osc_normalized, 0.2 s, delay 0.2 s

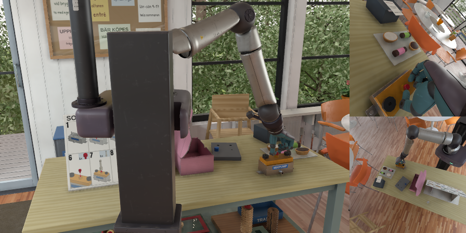R 375 -454 72, -1 2 -100, 71 -71 -2, 11, tips 18 29 106, 18 66 108, 7 44 74, -10 40 66, -21 40 58. Base. Camera -823 -139 589, 96 8 -28, 8 -100 -2

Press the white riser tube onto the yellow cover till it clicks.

[-0.002, 0.001, 0.007, 0.000, 0.000, 0.000, 0.76, 0.000, 0.000, 0.000, 0.000, 0.000, 0.000, 0.000, 0.000, 0.000, 0.000, 0.000, 0.000, 0.000, 0.000, 0.000, 0.000, 0.000, 0.000]
